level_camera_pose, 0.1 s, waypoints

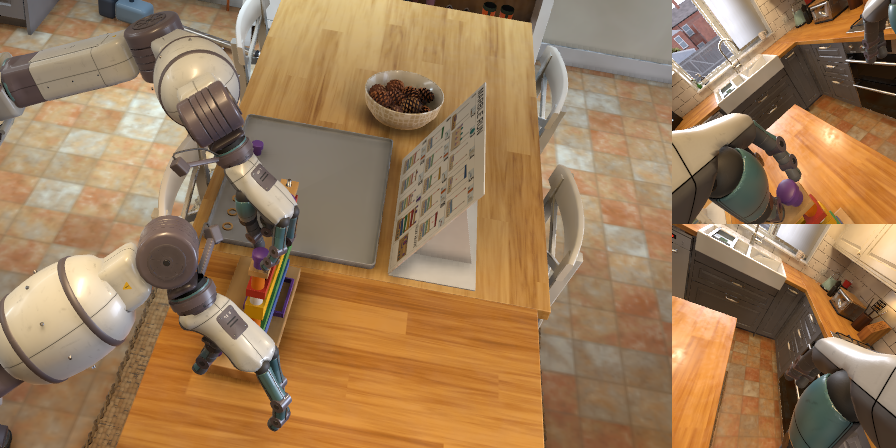R -12 1058 832, 0 100 0, 85 0 -52, 119, tips 21 -14 152, 30 130 154, 6 130 155. L 3 1042 1112, 0 100 0, -93 0 38, 1, tips 4 -44 153, 42 -75 154, 9 -56 87. Base. Camera 1345, 8 65 75, 99 -12 0
R497764458500600500585500448119t500500500i500500500m500500500 L501760528500600500407500538001t500500500i500500500m500500500 B500500500

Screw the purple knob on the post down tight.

L501760528500600500408500538004t499503500i501498499
